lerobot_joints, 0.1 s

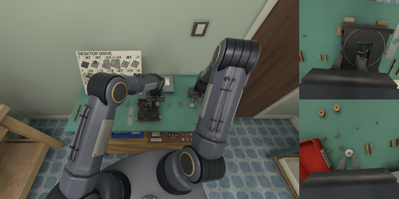R joints 7 37 -33 100 4 37 -10, 417 -424 40, 0 0 -100, 42 91 0, 16. L joints -41 71 -1 68 -18 55 38, 460 -165 43, 1 1 -100, 26 97 1, 41. Torso joints 539. Base. Head -15 54. Camera 44 -21 722, 56 -15 -82, -26 -97 0
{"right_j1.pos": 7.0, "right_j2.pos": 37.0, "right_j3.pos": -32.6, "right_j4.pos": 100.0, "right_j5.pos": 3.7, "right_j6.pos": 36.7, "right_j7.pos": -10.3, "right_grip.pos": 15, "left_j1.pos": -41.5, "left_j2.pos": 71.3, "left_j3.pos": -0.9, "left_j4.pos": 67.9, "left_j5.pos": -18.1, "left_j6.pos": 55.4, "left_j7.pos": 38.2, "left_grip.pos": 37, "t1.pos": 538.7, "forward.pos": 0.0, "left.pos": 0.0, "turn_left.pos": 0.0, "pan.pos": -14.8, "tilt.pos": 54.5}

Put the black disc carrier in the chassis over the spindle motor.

{"right_j1.pos": 7.0, "right_j2.pos": 37.0, "right_j3.pos": -32.6, "right_j4.pos": 100.0, "right_j5.pos": 3.7, "right_j6.pos": 36.7, "right_j7.pos": -10.3, "right_grip.pos": 15, "left_j1.pos": -41.5, "left_j2.pos": 71.4, "left_j3.pos": -0.8, "left_j4.pos": 67.6, "left_j5.pos": -18.1, "left_j6.pos": 55.6, "left_j7.pos": 38.2, "left_grip.pos": 51, "t1.pos": 538.7, "forward.pos": 0.0, "left.pos": 0.0, "turn_left.pos": 0.0, "pan.pos": -14.8, "tilt.pos": 54.4}
